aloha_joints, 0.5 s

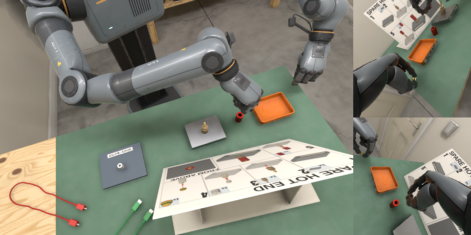R joints 70 19 -49 79 -139 77 -140, 590 140 120, 4 1 -100, 92 38 4, 2, tips 16 33 123, 25 59 125, 6 44 65, -13 42 57. L joints 50 90 -63 94 122 -42 -43, 583 397 41, 3 -4 -100, -72 69 -5, 1, tips 17 -34 123, 25 -58 125, 6 -45 65, -14 -43 58. Torso joints 623. Base. Camera 782 -133 653, -45 14 -88, 50 86 -11
[0.878, 1.568, -1.092, 1.636, 2.135, -0.734, -0.750, 0.01, 0.017, -0.034, 0.123, 0.025, -0.058, 0.125, 0.006, -0.045, 0.065, -0.014, -0.043, 0.058, 1.226, 0.340, -0.862, 1.382, -2.421, 1.342, -2.435, 0.02, 0.016, 0.033, 0.123, 0.025, 0.059, 0.125, 0.006, 0.044, 0.065, -0.013, 0.042, 0.057, 0.623, 0.000, 0.000, 0.000]

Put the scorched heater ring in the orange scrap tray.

[0.878, 1.568, -1.091, 1.635, 2.136, -0.735, -0.751, 0.00, 0.018, -0.040, 0.121, 0.023, -0.052, 0.123, 0.006, -0.045, 0.065, -0.014, -0.043, 0.057, 1.440, 0.026, -0.958, 0.806, -2.253, 1.042, -2.685, 0.00, 0.019, 0.044, 0.120, 0.024, 0.049, 0.122, 0.006, 0.045, 0.064, -0.013, 0.042, 0.057, 0.622, 0.000, 0.000, 0.000]
